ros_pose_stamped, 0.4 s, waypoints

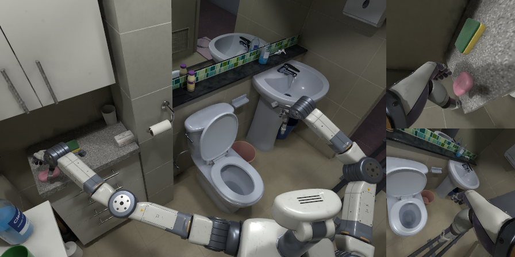R 625 3 196, 0 0 -100, 100 0 0, 96, tips 15 -12 123, 21 106 124, 4 106 125, -13 107 122, -28 104 102. L 180 994 58, -35 33 -88, -66 -75 -2, 76, tips 15 -1 125, 21 -92 126, 4 -92 125, -12 -93 122, -27 -91 109. Camera -265 275 988, 68 12 -72, 23 -97 5
right_pose: {position: {x: 0.6246, y: 0.0031, z: 0.1963}, orientation: {x: -0.707, y: -0.707, z: 0.000, w: 0.000}}
right_gripper: {position: 0.0960}
right_thumb: {thumb_x: 0.0149, thumb_y: -0.0120, thumb_z: 0.1231}
right_index: {index_x: 0.0211, index_y: 0.1056, index_z: 0.1242}
right_middle: {middle_x: 0.0039, middle_y: 0.1063, middle_z: 0.1253}
right_ring: {ring_x: -0.0125, ring_y: 0.1067, ring_z: 0.1216}
right_little: {little_x: -0.0281, little_y: 0.1043, little_z: 0.1022}
left_pose: {position: {x: 0.1804, y: 0.9945, z: 0.0585}, orientation: {x: -0.907, y: 0.340, z: 0.230, w: 0.098}}
left_gripper: {position: 0.0758}
left_thumb: {thumb_x: 0.0151, thumb_y: -0.0015, thumb_z: 0.1248}
left_index: {index_x: 0.0210, index_y: -0.0921, index_z: 0.1255}
left_middle: {middle_x: 0.0040, middle_y: -0.0924, middle_z: 0.1251}
left_ring: {ring_x: -0.0125, ring_y: -0.0931, ring_z: 0.1216}
left_little: {little_x: -0.0267, little_y: -0.0907, little_z: 0.1086}

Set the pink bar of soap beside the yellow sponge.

right_pose: {position: {x: 0.6248, y: 0.0037, z: 0.1961}, orientation: {x: -0.707, y: -0.707, z: 0.000, w: 0.000}}
left_pose: {position: {x: 0.1835, y: 1.0029, z: 0.0174}, orientation: {x: -0.909, y: 0.333, z: 0.231, w: 0.096}}
left_thumb: {thumb_x: 0.0152, thumb_y: -0.0015, thumb_z: 0.1248}
left_index: {index_x: 0.0210, index_y: -0.0923, index_z: 0.1255}
left_middle: {middle_x: 0.0040, middle_y: -0.0931, middle_z: 0.1253}
left_ring: {ring_x: -0.0125, ring_y: -0.0932, ring_z: 0.1217}
left_little: {little_x: -0.0274, little_y: -0.0941, little_z: 0.1071}
